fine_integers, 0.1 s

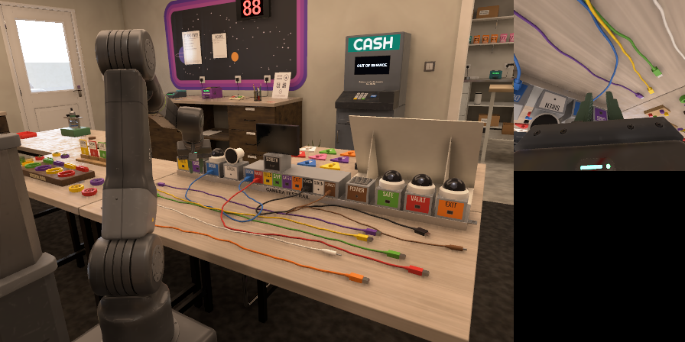R 570 284 105, 36 35 -86, -70 71 -1, 24. Base. Camera -304 -561 453, 80 53 -29, 55 -84 -3
56993,28447,10453,-10012,24416,2585,2360,0,0,0

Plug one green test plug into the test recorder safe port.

54107,33430,10277,-13098,23172,3529,2360,-6,4,1
